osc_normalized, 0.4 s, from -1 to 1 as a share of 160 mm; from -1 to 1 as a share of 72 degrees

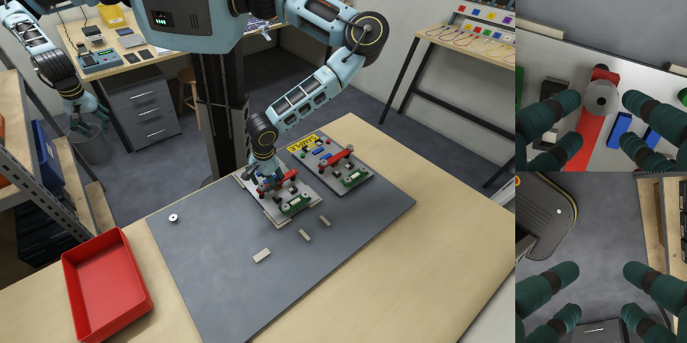R 324 -257 193, -7 -6 -100, 61 -79 0, 31, tips 19 -23 131, 19 24 131, -19 24 131, -19 -23 131. L 310 306 91, -8 3 -100, -39 -92 0, 29, tips 19 23 131, 19 -22 131, -19 -22 131, -19 22 131. Base. Camera 810 428 716, -64 -19 -75, -27 96 -1

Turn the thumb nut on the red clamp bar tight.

[0.000, 0.000, 0.000, 0.000, 0.000, 0.000, 0.44, 0.000, 0.000, 0.000, 0.000, 0.000, 0.000, 0.000, 0.000, 0.000, 0.000, 0.000, 0.000, 0.017, -0.090, -0.002, 0.003, -0.006, 0.651, 0.48, 0.000, 0.000, 0.000, 0.000, 0.000, 0.000, 0.000, 0.000, 0.000, 0.000, 0.000, 0.000, 0.000, 0.000, 0.000]
